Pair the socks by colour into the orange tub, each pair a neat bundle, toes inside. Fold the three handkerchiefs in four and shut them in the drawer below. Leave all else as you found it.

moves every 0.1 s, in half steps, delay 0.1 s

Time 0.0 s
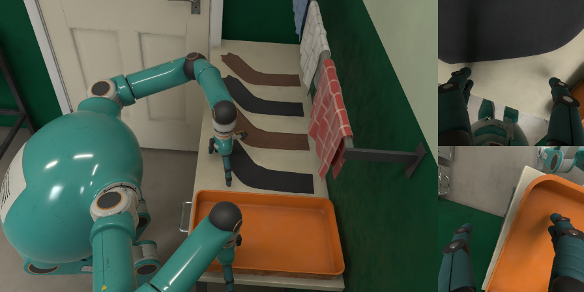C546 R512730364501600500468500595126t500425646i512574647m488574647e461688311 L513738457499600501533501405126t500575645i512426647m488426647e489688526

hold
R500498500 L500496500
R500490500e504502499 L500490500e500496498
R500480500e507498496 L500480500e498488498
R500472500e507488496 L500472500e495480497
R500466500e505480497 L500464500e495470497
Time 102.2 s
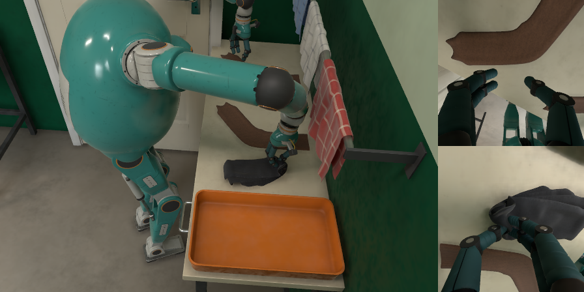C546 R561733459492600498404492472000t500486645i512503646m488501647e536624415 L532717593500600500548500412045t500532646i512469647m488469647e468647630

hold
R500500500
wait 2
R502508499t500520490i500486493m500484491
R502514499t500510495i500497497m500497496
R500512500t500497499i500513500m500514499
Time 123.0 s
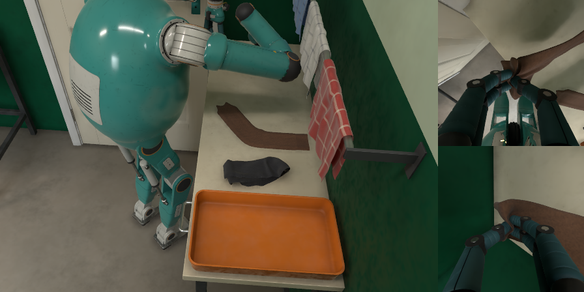C546 R564706589554579530421560486000t500492646i512506647m488504647e562670503 L504707603500600500571500429000t500508646i512494646m488494647e449608634

hold
hold
hold
B499499499
B496495496
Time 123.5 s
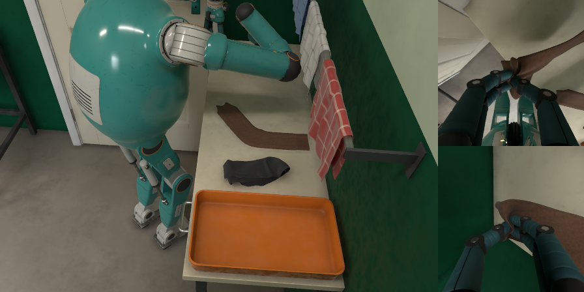C546 R564706589554579530421559485000t500492646i512506647m488504647e562670503 L504707603500600500571500429000t500508646i512494646m488494647e449608633

B492490491
R501500496 B488485487
B483480483
L499500497501498498500 B479476479
B476472475
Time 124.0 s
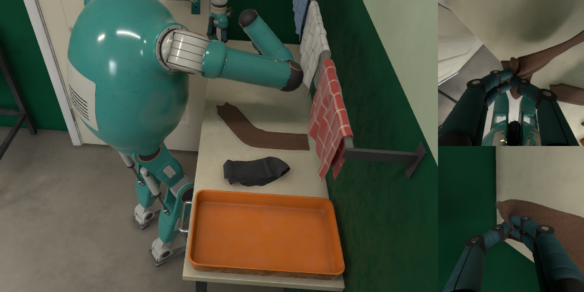C546 R568706571555579527420559490000t500492646i512505647m488504647e561670485 L509707588500600500567500426000t500508646i512494646m488494647e456608621

B474469472
B472467470
B471466470
B471466469
B471466469
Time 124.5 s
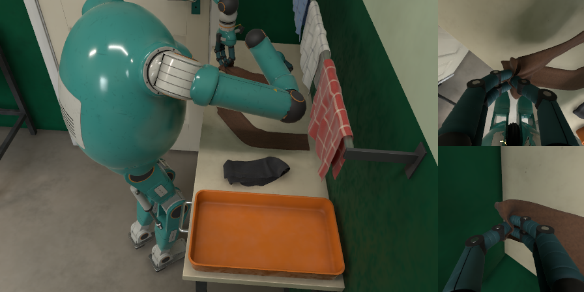C546 R574706527558579520420559500000t500492646i512505647m488504647e556670447 L517707552500600500557500418000t500508646i512494646m488495647e467608595

B471467470
B473468472
B476471474
B479475477
B482479481
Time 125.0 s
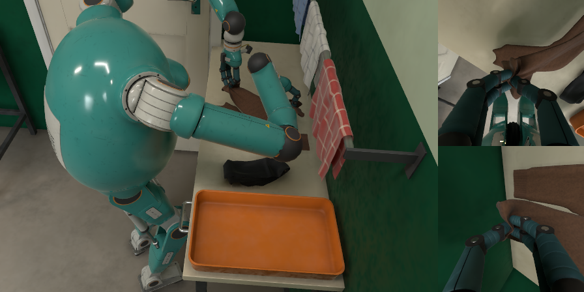C546 R574706493560579514420559508000t500492646i512505647m488504647e548670413 L520707523500600500549500413000t500508646i512494646m488495647e475608570

B485483485
B490487489
B495493494
hold
hold
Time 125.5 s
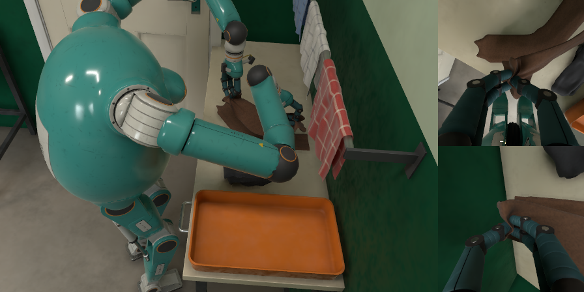C546 R573706483560579513420559510000t500492646i512505647m488504647e545670402 L521707514500600500546500411000t500508646i512494646m488495647e477608561

hold
hold
hold
hold
hold
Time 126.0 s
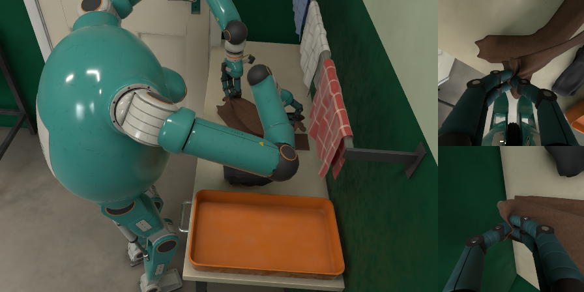C546 R573706484560579513420559510000t500492646i512505647m488504647e545670402 L521707515500600500546500411000t500508646i512494646m488495647e477608561

hold
hold
hold
hold
hold
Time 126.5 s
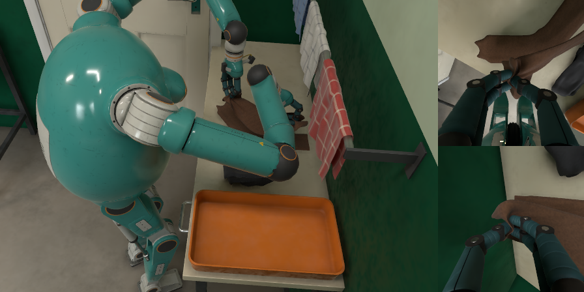C546 R573706484560579513420559510000t500492646i512505647m488504647e545670402 L521707515500600500546500411000t500508646i512494646m488495647e477608561

hold
hold
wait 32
R495506495499500502500 L494506498
R490512491499500504500 L489514495
R487520488498500508500 L484522491
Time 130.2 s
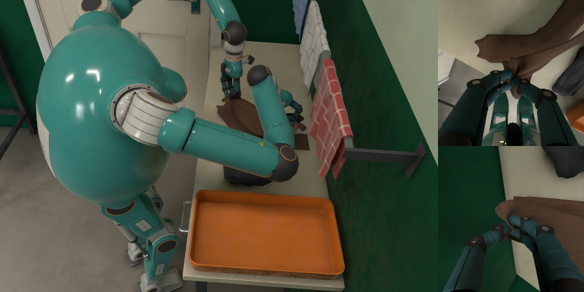C546 R572708482558580512419558510000t500492646i512505647m488504647e545671401 L519709514500600500546500411000t500508646i512494646m488495647e478608561

R487524486497500510500 L482528491
R489526489497500512500 L485530494
R489526493497500512500 L488528497500498500500
R495526496499500510500 L492528498
R498526499499500512500 L496528499
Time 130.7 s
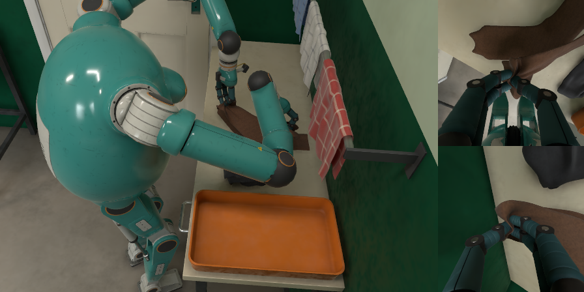C546 R569715480551586511414550509000t500492646i512505647m488504647e543673400 L516716513500600500547500412000t500508646i512494646m488495647e480612560

R503526503496500513500 L501528504
R508526510496500515500 L505528512
R512526518498500516500 L510528517
R513526520498500514500 L513526520
R513526520496500513500 L513526520
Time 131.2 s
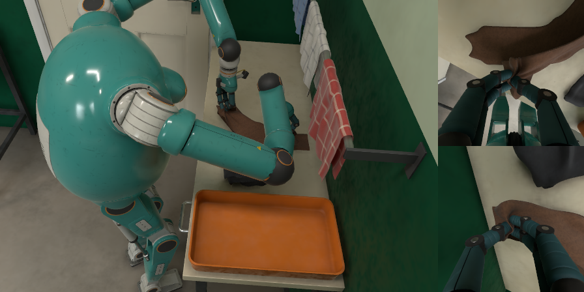C546 R571722483538592508408537508000t500492646i512505647m488504647e543675404 L517724516500600500547500412000t500508646i512494646m488495647e481618561

R513524522496500515500 L513524520
R513522520498500516500 L511524520
R514522518498500516500 L512522518
R514520516496500515500 L510520517
R512518518496500515500 L510518517
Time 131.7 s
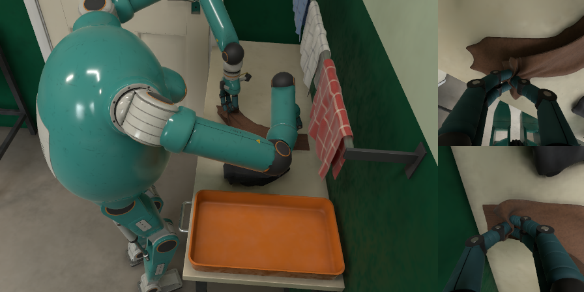C546 R575729489522598504403521506000t500492646i512505647m488504647e543675413 L521731522500600500547500412000t500508646i512494646m488495647e482623563

R512518518498500516500 L510518517e502510501
R512518516498500516500 L508520515
R510518515498500514500 L509520513
R508520515498500514500 L507520512
R508520510496500513500 L507520512
